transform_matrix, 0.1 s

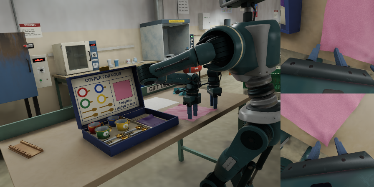R 262 -114 27, 1 0 -100, 75 -66 1, 46. L 269 100 27, 1 1 -100, 7 -100 0, 46. Base. Camera -370 1011 449, 74 -63 -24, -66 -74 -10
right matrix: 0.662 0.749 0.008 0.262 0.749 -0.662 -0.002 -0.114 0.004 0.007 -1.000 0.027; gripper: 0.046
left matrix: 0.998 0.065 0.008 0.269 0.065 -0.998 0.006 0.100 0.008 -0.005 -1.000 0.027; gripper: 0.046
base: 0.000 0.000 0.000

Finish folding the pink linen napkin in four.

right matrix: 0.646 0.763 0.008 0.267 0.763 -0.646 -0.001 -0.114 0.004 0.007 -1.000 0.044
left matrix: 1.000 0.026 0.007 0.274 0.026 -1.000 0.005 0.101 0.007 -0.005 -1.000 0.044
